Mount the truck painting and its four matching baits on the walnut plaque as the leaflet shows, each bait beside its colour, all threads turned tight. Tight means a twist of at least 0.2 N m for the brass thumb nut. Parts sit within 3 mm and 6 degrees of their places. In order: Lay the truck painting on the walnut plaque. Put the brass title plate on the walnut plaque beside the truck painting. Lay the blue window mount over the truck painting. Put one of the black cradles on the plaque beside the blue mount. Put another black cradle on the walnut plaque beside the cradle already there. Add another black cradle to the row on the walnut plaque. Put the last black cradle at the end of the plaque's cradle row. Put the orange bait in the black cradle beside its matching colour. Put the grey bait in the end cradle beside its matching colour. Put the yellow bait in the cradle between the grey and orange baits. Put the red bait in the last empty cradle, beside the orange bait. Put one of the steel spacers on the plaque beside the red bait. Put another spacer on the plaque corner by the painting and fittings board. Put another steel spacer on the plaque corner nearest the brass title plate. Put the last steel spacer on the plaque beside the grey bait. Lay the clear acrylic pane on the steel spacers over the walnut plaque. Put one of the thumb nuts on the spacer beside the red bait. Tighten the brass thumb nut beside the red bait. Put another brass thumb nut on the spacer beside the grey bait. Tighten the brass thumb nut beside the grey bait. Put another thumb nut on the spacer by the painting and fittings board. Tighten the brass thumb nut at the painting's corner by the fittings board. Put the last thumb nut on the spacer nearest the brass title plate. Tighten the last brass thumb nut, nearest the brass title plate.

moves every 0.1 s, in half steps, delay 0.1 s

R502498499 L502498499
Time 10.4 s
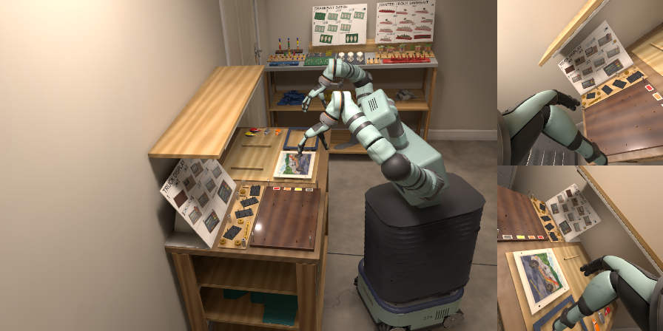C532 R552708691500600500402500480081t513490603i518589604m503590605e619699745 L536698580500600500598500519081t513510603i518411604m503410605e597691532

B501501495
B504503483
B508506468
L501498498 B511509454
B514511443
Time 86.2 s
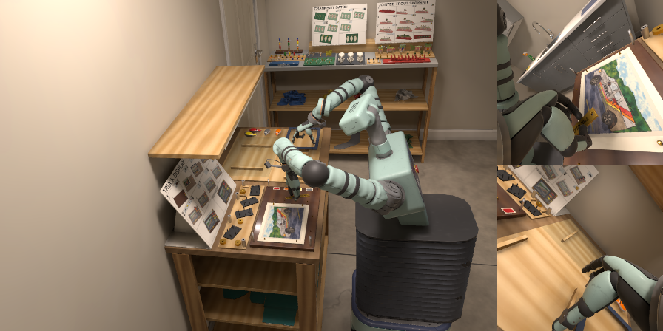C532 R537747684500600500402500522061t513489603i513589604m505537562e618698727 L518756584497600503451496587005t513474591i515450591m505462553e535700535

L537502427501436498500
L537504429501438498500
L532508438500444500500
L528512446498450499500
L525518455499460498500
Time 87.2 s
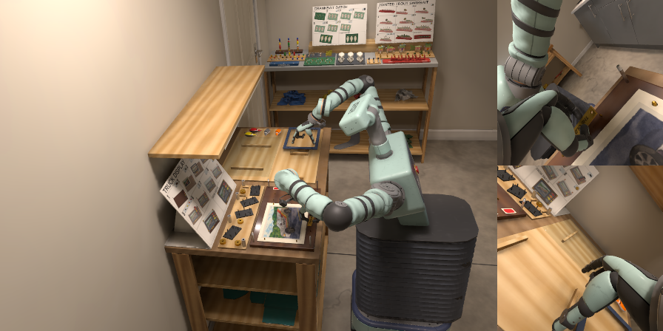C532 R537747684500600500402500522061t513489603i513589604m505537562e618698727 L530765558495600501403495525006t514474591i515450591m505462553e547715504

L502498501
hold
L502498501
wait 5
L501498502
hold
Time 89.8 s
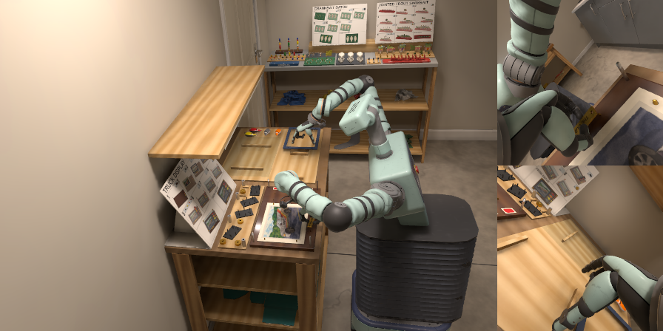C532 R537747684500600500402500522061t513489603i513589604m505537562e618698727 L530766558496600501403495525005t514474590i516450592m505462553e546715504

hold
hold
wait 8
Lt501491496
hold
hold
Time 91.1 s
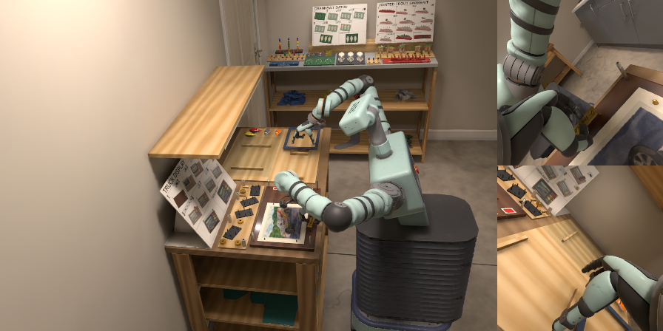C532 R537747684500600500402500522061t513489603i513589604m505537562e618698727 L530766558496600501403495525005t514474590i516450592m505462553e546715504

hold
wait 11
Lt502491496
hold
hold
hold
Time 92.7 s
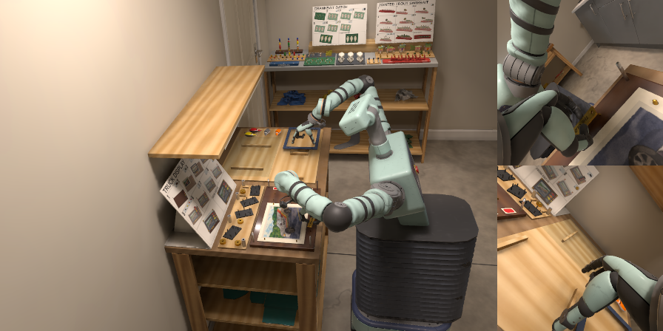C532 R537747684500600500402500522061t513489603i513589604m505537562e618698727 L530766558496600501403495525005t514474590i516450592m505462553e546715504

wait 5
L503498497
L504500493
L504504495
L502508499
L502510499
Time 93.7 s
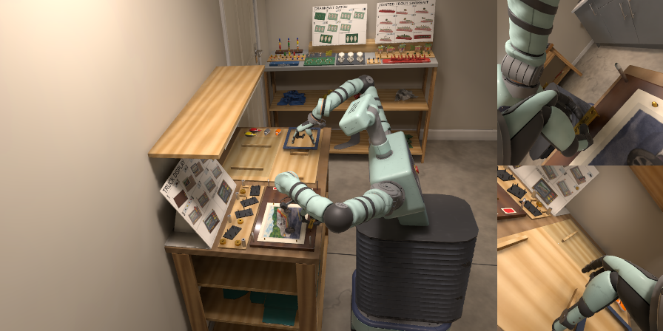C532 R537747684500600500402500522061t513489603i513589604m505537562e618698727 L531767557496600501403495525005t514474590i516450592m505462553e547716504

L502510499
L502510501
L502506501t502491497i500509495
hold
L500506500501500498500
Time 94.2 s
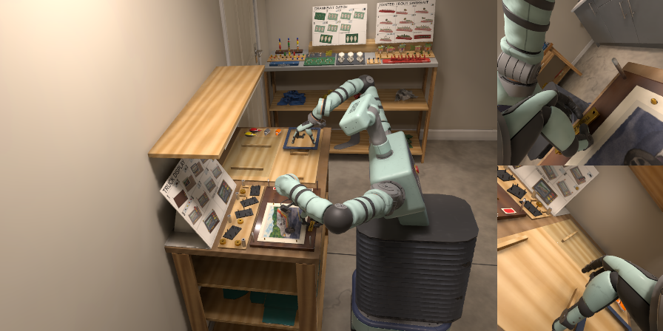C532 R537747684500600500402500522061t513489603i513589604m505537562e618698727 L531769557495600501403495525006t515474590i515450591m505462553e546716504

hold
hold
hold
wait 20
L501498498
L501490498
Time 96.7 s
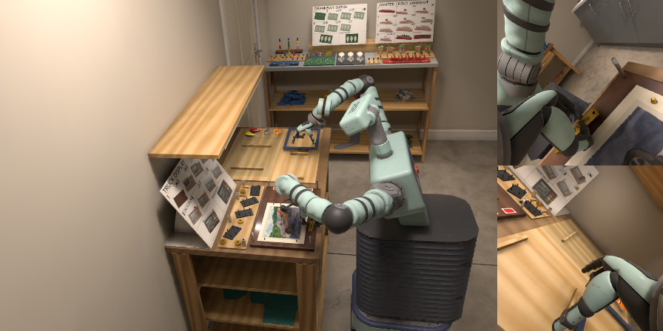C532 R537747684500600500402500522061t513489603i513589604m505537562e618698727 L531769557496600501403496525006t515474591i515450591m505462553e546716504

L502484501
L504480501
hold
hold
hold
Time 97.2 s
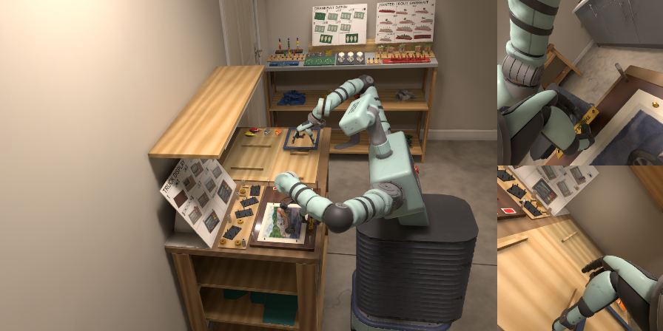C532 R537747684500600500402500522061t513489603i513589604m505537562e618698727 L531766557496600501403496525006t516474592i515451591m505462553e547715504

hold
hold
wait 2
Lt499490495
hold
hold
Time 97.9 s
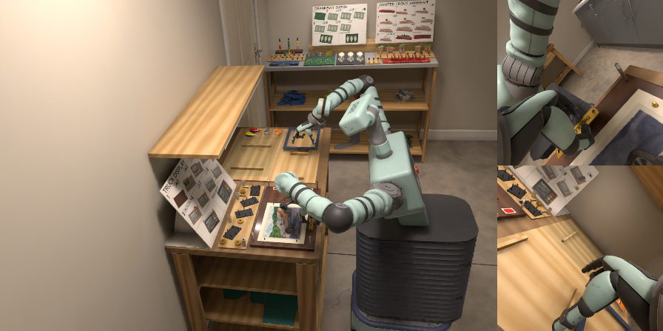C532 R537747684500600500402500522061t513489603i513589604m505537562e618698727 L531766557496600501403496525006t516474592i515451591m505462553e547715504

hold
hold
hold
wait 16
Lt499490494
hold
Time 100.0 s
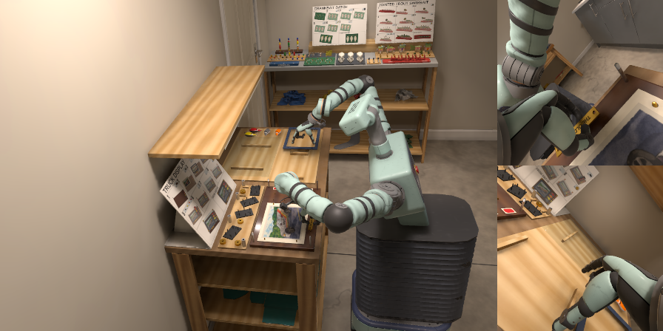C532 R537747684500600500402500522061t513489603i513589604m505537562e618698727 L531766557496600501403496525006t515474592i515451591m505462553e547715504

hold
L503494503499492502500
L505492505499484504500
L503494503
L502496501
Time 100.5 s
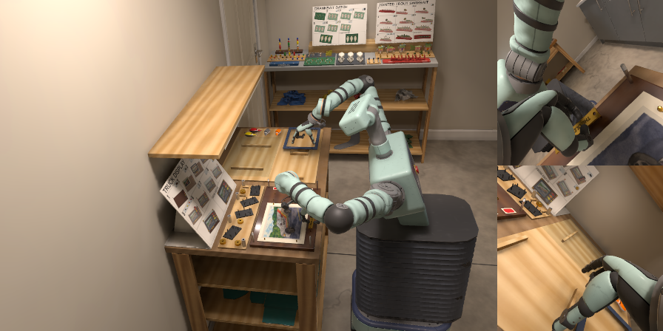C532 R537747684500600500402500522061t513489603i513589604m505537562e618698727 L531765558495600500402495518006t514475591i515450591m505462553e547716503

hold
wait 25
L502498499498496499500
L502500499498492499500
L502504501498494499500
L502506501i501508496
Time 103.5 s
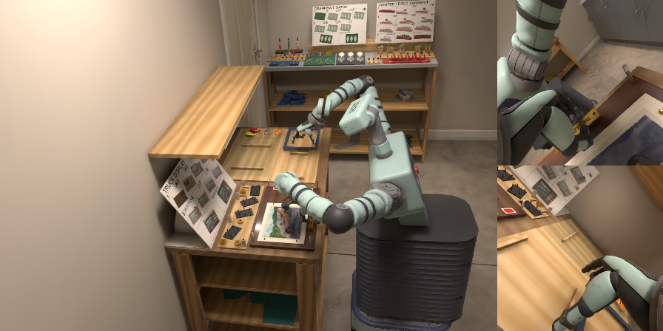C532 R537747684500600500402500522061t513489603i513589604m505537562e618698727 L531766558495600499401495515006t514475591i515450591m505462553e547716503

L502510501
L502512499
L502508499
L502506501
hold
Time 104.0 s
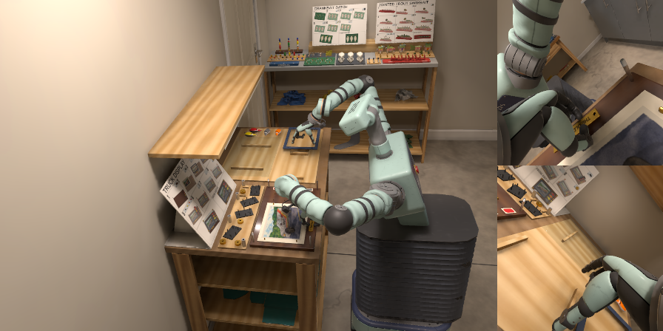C532 R537747684500600500402500522061t513489603i513589604m505537562e618698727 L531769558495600499401496514005t514474591i515450592m505462553e546717503

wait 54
Lt501491496i502509495
hold
hold
hold
hold
hold
hold
hold
hold
hold
hold
hold
hold
hold
hold
hold
hold
hold
hold
hold
hold
hold
hold
hold
hold
hold
hold
hold
hold
hold
hold
hold
hold
hold
hold
hold
hold
L502498499500498500500
L502498499500496500500
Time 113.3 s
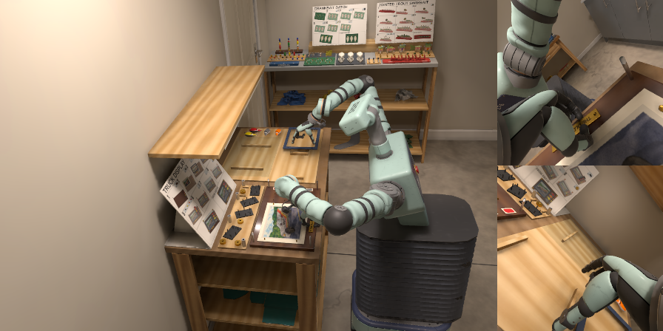C532 R537747684500600500402500522061t513489603i513589604m505537562e618698727 L531770558495600499401496514005t514474591i515450592m505462553e546717503

L502498501500494500500
L502498501500494500500
hold
hold
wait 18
L500498500500498500500
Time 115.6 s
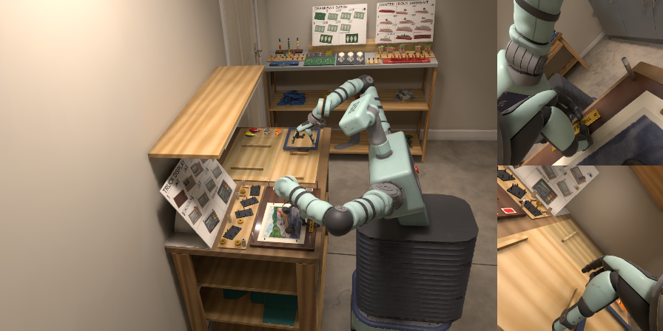C532 R537747684500600500402500522061t513489603i513589604m505537562e618698727 L531770558495600499401496511005t514474591i516450592m505462553e547718503

L500498500500496500500t502491496i501509494
L500496500500496500500
L500496500499496502500
hold
hold
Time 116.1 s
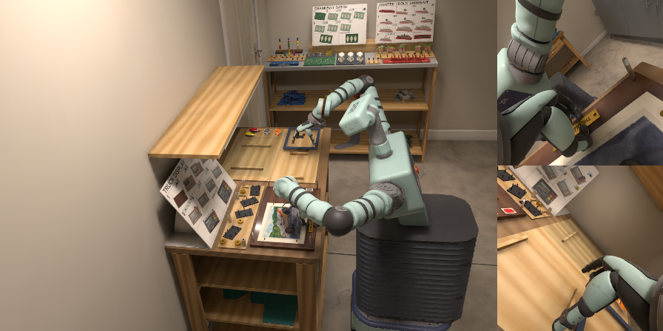C532 R537747684500600500402500522061t513489603i513589604m505537562e618698727 L530770558495600498400495508006t514474591i515450592m505462553e547718502

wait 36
Lt504491496
hold
Lt502494498i501506497
Lt500498499i500501499
Lt499501500i500499500
Lt499502500i500498500
Lt499503500i499498500
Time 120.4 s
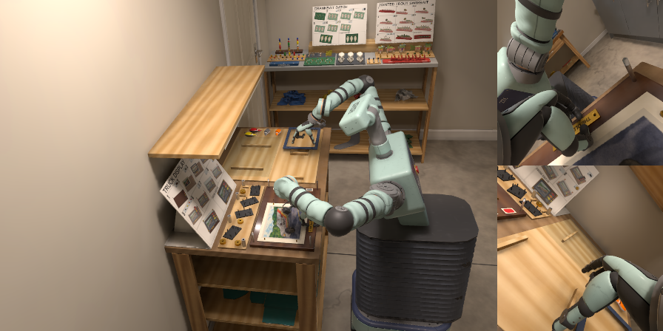C532 R537747684500600500402500522061t513489603i513589604m505537562e618698727 L530770558495600498400495508006t514474591i515449592m505462553e547718503

Lt500504500i499495500m500501503
Lt500502500m500500505
Lt501501500m500500506
L502494501m500500505
L503480503i500499500m500500504e498490506
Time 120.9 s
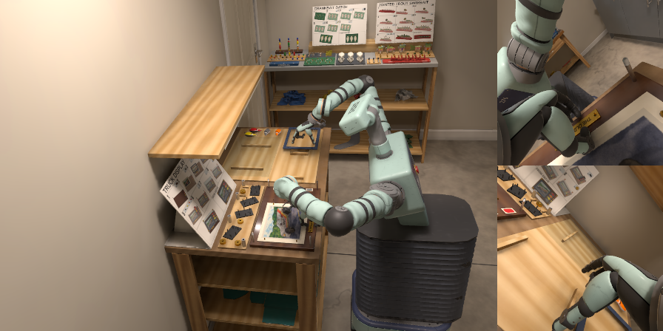C532 R537747684500600500402500522061t513489603i513589604m505537562e618698727 L530770558495600498400495507012t514478591i514444592m505463558e547718503

L506466514501502498500m500501504e495484511
L512462537501506496500
L515464558501510496500
L516470567501512496500
L517474563501510496500
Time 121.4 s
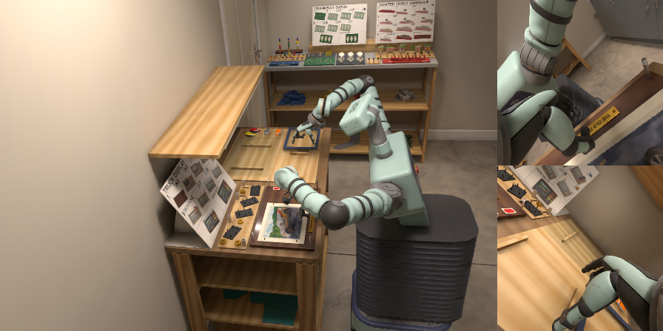C532 R537747684500600500402500522061t513489603i513589604m505537562e618698727 L533761568497600499401497513012t514478591i514443592m505464562e541714511

L516478554501508496500
L513482543502506499500
L510486532502506499500
L509490521
L506494510
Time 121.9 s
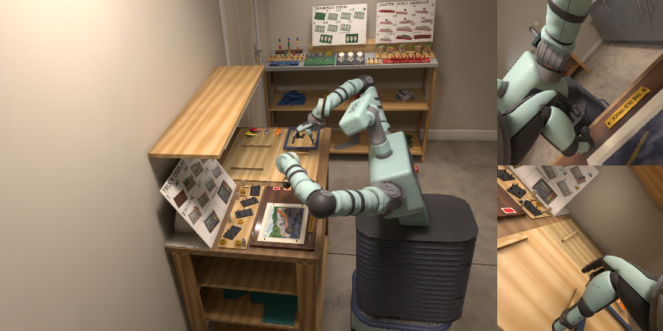C532 R537747684500600500402500522061t513489603i513589604m505537562e618698727 L536757581500600499402500520012t514478591i514443592m505464562e535712520

hold
hold
hold
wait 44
L504498501
L504502507504500499500e498496506
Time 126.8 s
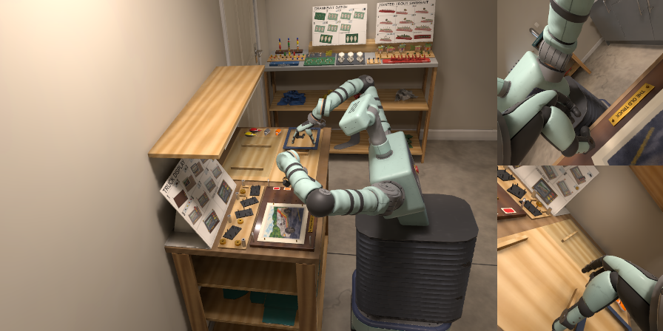C532 R537747684500600500402500522061t513489603i513589604m505537562e618698727 L536757581500600500402500520012t514478591i514443592m505464562e535712520

L504504514510498501500e501494502
L507504519514496502500
L509506526516494501500
L510506532521492500500e498506499
L511506541525488499500e501502498
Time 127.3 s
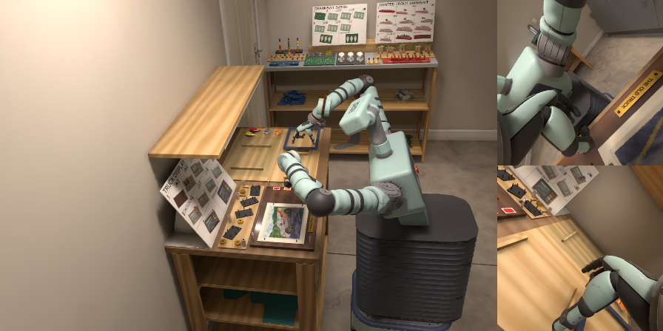C532 R537747684500600500402500522061t513489603i513589604m505537562e618698727 L537759587499599511401498516012t514478591i514443592m505464562e535712520

L515502550530484498500e502504492
L519498557534478497500e502506492
L519492564537472494500e502506492
L518482569539468488500e502504492
L515474573540460484500e500512492
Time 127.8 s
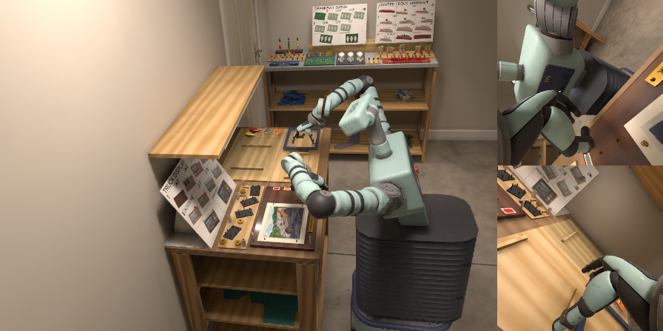C532 R537747684500600500402500522061t513489603i513589604m505537562e618698727 L541758604498592540400499496012t514478591i514443592m505464562e536713518

L510466576541454480500e501514488
L500458573540448476500e504510487
L489450570540442470500e503510488
L478444562539436465500e503512490
L464442554537430458500e500516492
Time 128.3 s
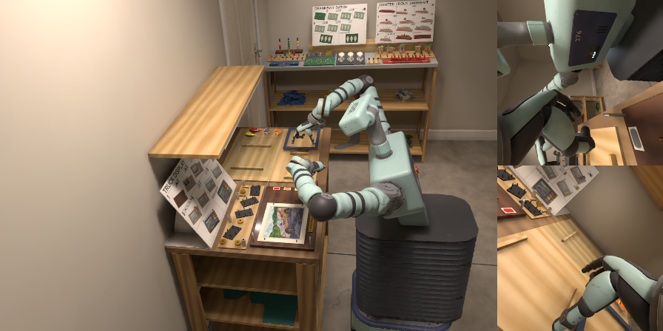C532 R537747684500600500402500522061t513489603i513589604m505537562e618698727 L541747626490574567416530454012t514478591i514443592m505464562e537714516

L446440543534426453500e500514494
L431442530531424449500
L420450517528422444500
L412460502524420438500e493512502
L410476487518418436500e490514506
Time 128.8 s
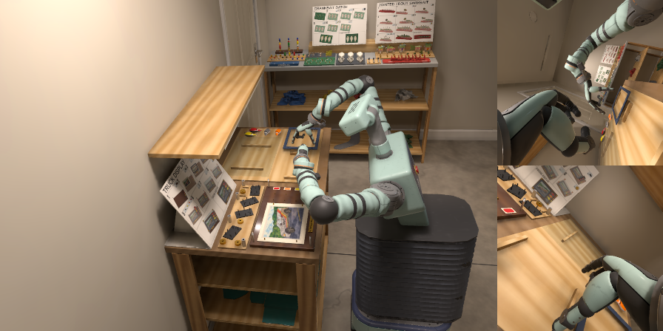C532 R537747684500600500402500522061t513489603i513589604m505537562e618698727 L522733635473564572488572431012t514478591i514443592m505464562e537716515

L417498470512420437500e490514507
L427518458507424438500e489514509
L444530449500428442500e491508510
L463540440490432447500e491506510
L481544436485438452500e492504508
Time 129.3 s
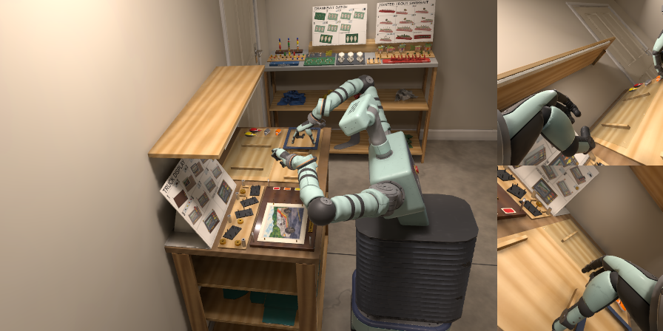C532 R537747684500600500402500522061t513489603i513589604m505537562e618699727 L502737624469579554571556458012t514478591i514443592m505464562e535718516

L497544437481446457500e492502512
L510542436477454462500e492504514
L517536438474462466500e493506510
L522526444473468471500e490502514
L524520451474474476500e490502514
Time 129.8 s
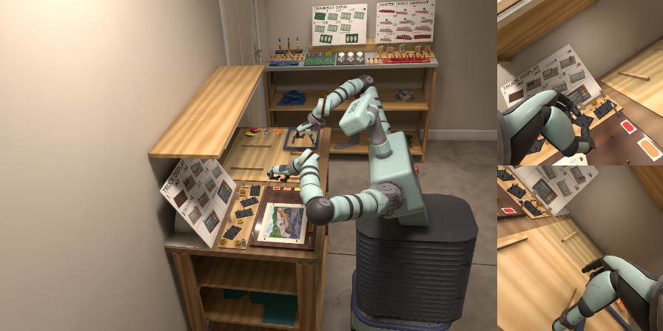C532 R537747684500600500402500522061t513489603i513589604m505537562e618698727 L503750606484595525598519490012t514478591i514443592m505464562e534719518

L523514457474480480500e490504512
L519508462477486485500e493502510
L517504469480490488500e494502507
L515500475486494492500e496504505
L511498482489496495500e496502507
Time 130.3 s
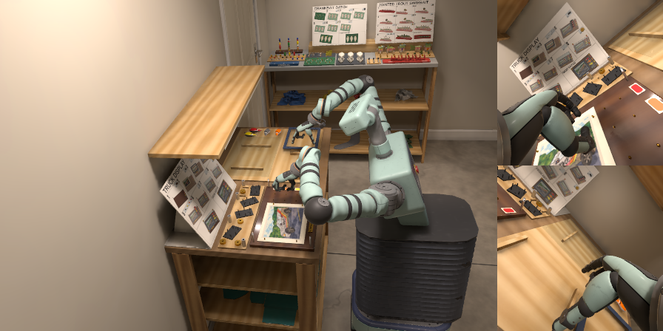C532 R537747684500600500402500522061t513489603i513589604m505537562e618698727 L508753595496600504600504502012t514478591i514443592m505464562e533719519

L507498490493496496500e496500507
L505498495e497504503
hold
hold
hold
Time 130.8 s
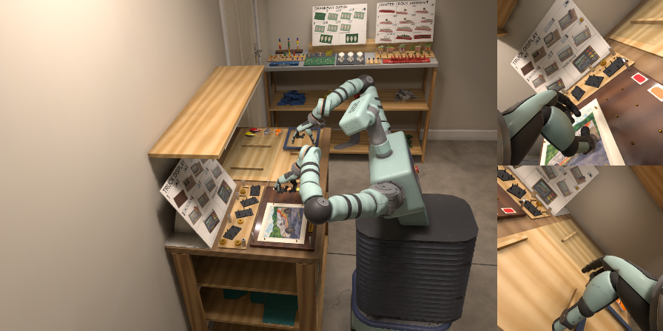C532 R537747684500600500402500522061t513489603i513589604m505537562e618698727 L509754593499600500600501504012t514478591i514443592m505464562e533719519

hold
B500495498
B501485493
B501474488
B501464484
B501454480
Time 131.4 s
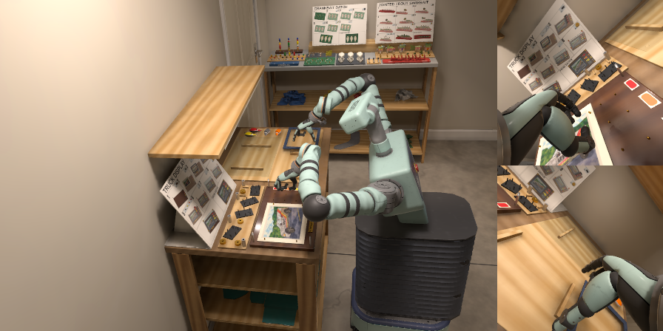C532 R540747694500600501403500525061t513489603i513589604m505537562e624698739 L510754604499600501600501501012t514478591i514443592m505464562e532719534

B501447477
B501441474
B501438472
B501436472
B502436472
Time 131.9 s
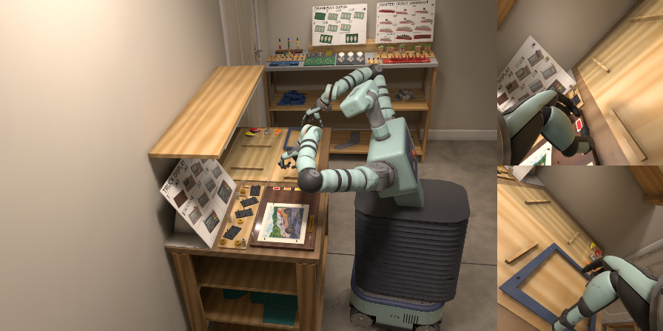C532 R556747735500600500406500534061t513489603i513589604m505537562e645698772 L518754648499600500600501492012t514478591i514443592m505464562e532719577

B502438472
B501442474
B501448477
B501457481
B501466485
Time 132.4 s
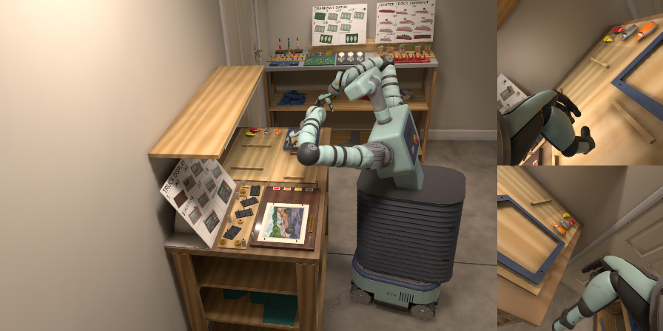C532 R577747775500600500410500543061t513489603i513589604m505537562e666698800 L530753692498600500598502482012t514478591i514443592m505464562e537719617

B501476490
B500488495
hold
hold
hold
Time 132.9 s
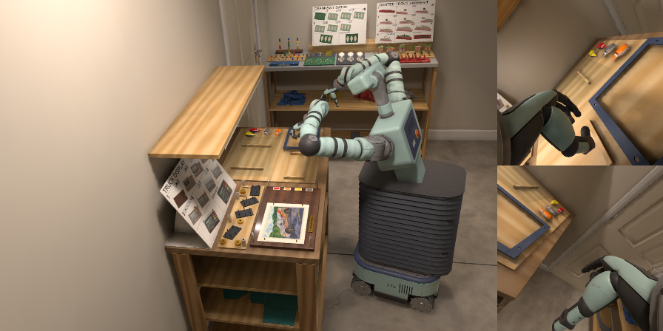C532 R583747785500600500411500545061t513489603i513589604m505537562e671698806 L534754703499600500598501479012t514478591i514443592m505464562e538719625

hold
hold
L502496501
hold
hold
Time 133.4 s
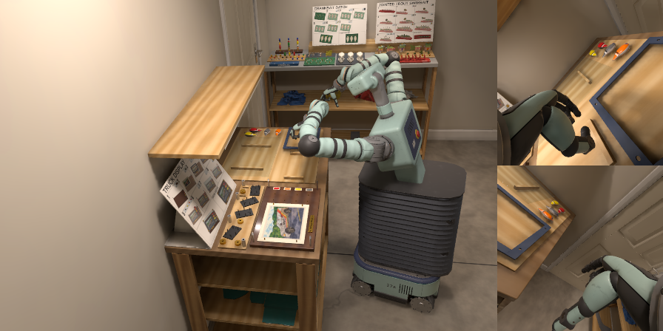C532 R583747785500600500411500545061t513489603i513589604m505537562e672698806 L534753703499600500598501479012t514478591i514443592m505464562e538719626

hold
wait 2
Lt500501502i499498503
Lt500507508i498490509
Lt500519513i498478513
Lt501526511i499475509
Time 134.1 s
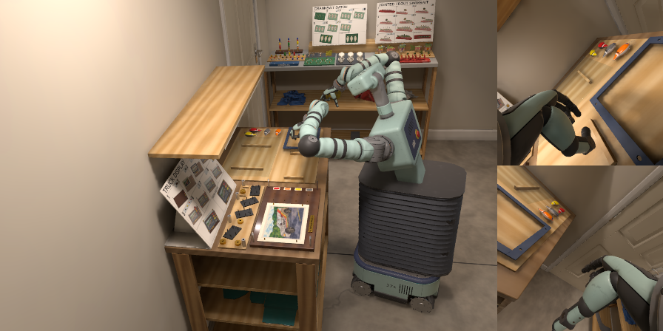C532 R582747784500600500411500545061t513489603i513589604m505537562e672698806 L533753703499600500598501479019t514482596i513437598m505464562e538719625

Lt500525505i501481503
Lt498516500i501489499
hold
hold
hold
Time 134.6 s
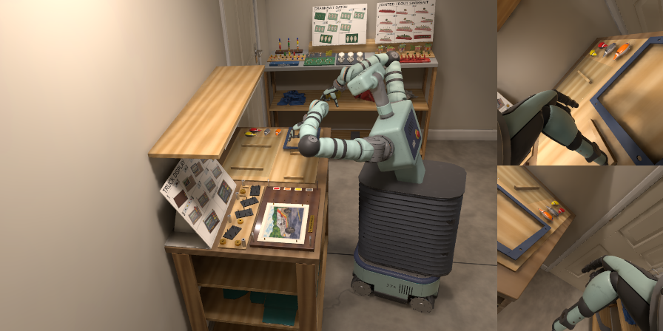C532 R582747784500600500411500545061t513489603i513589604m505537562e672698806 L533753703499600500598501479060t513510603i513411604m505464562e538719625

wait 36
R503494505499502502500
R506488516499506504500
R509482534498510506500e518514509
R514478552497514510500e529524514
R517478563494516513500e533540522
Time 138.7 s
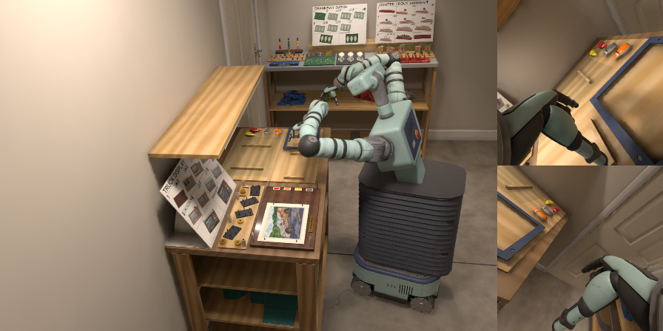C532 R583744790496600499414497550061t513489603i513589604m505537562e676702809 L533754703499600501598501479060t513510603i513411604m505464562e538719625

R520482570492518514500e532552528
R517492571488520513500e524564532
R511504565485516510500
R498518551483510508500e493584538
R481530532484504506500e471588537
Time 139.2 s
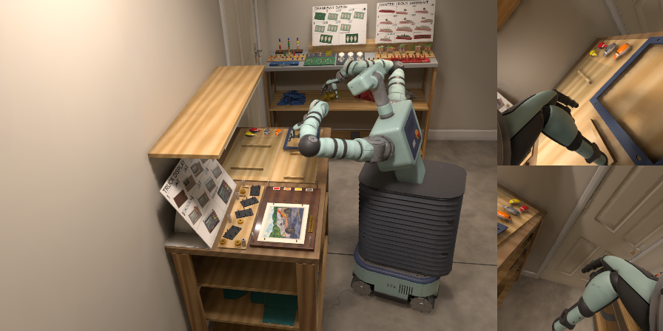C532 R586743809483598488423495564061t513489603i513589604m505537562e681724819 L534753703499600500598501479060t513510603i513411604m505464562e538719625

R461538506484496504500e447584533
R442540477487488501500e415584528
R425534450493480496500e390570521
R415524424500474494500
R417514406506472493500
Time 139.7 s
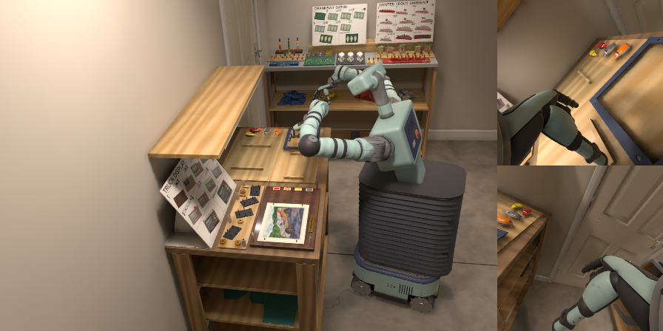C532 R571754804486596475417503555061t513489603i513589604m505537562e657742825 L534754703498600500598502479060t513510603i513411604m505464562e538719626

R424504395514470496500e372508481
R433496392520470495500e380488470
R446490397522472496500e391482465
R459488409521476498500e409478462
R469488427521480500500e431478466
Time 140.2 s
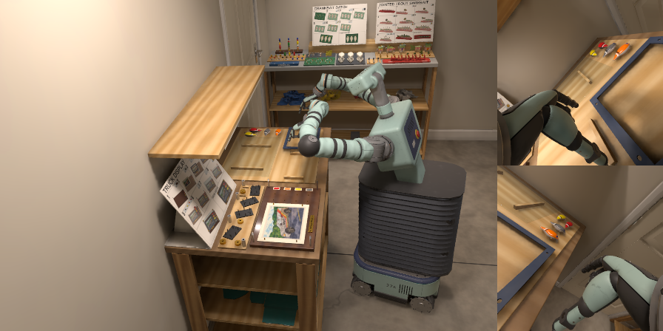C532 R552755777498599489405502531061t513489603i513589604m505537562e626739817 L534754703499600500598501479060t513510603i513411604m505464562e538719626

R480488445518484501500e450482471
R491492464512490501500e468490481
R497494482
hold
R502496501
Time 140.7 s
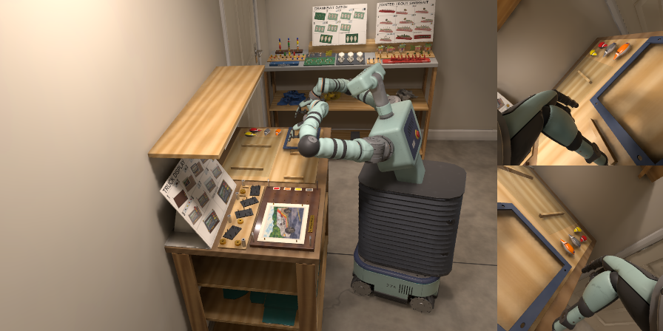C532 R547753767499600501402499522061t513489603i513589604m505537562e619735813 L533754703499600500598501479060t513510603i513411604m505464562e538719625

hold
hold
hold
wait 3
R502508499 L503508503
R504522499 L503522505500502500500
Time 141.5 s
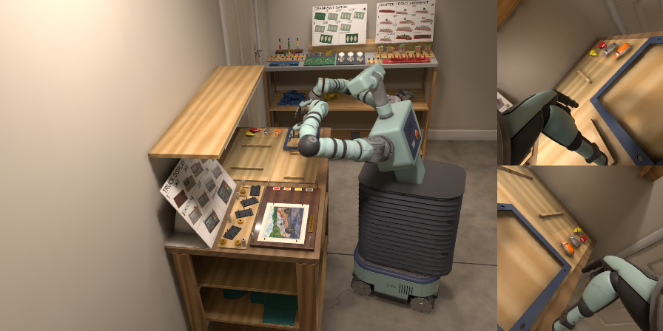C532 R547754767499600500402499522061t513489603i513589604m505537562e619736813 L533754703499600501598502479060t513510603i513411604m505464562e538719626

R504528499 L503526505
R502526499 L503526503
R502520499 L502522501
R502514499 L502514501
R502506499 L502506499
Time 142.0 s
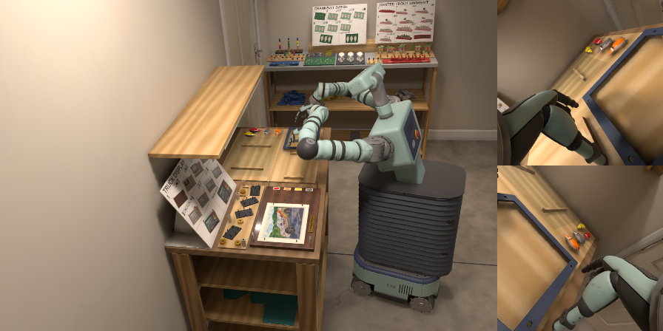C532 R548761767498600500402499522061t513489603i513589604m505537562e620740814 L533761704499600500598501479060t513510603i513411604m505464562e537723627

hold
hold
L502496501
hold
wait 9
R502512499 L502512501
